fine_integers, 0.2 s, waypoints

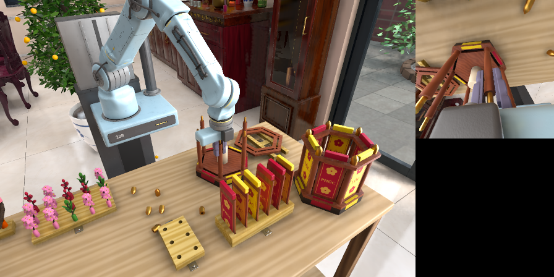R 578 190 144, 0 0 -100, -1 -100 -1, 14. Camera 1103 -141 615, -73 39 -57, 50 87 -4
57802,18997,14372,-31366,154,-34,1388

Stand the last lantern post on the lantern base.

57799,19020,14277,-31343,146,-18,2794
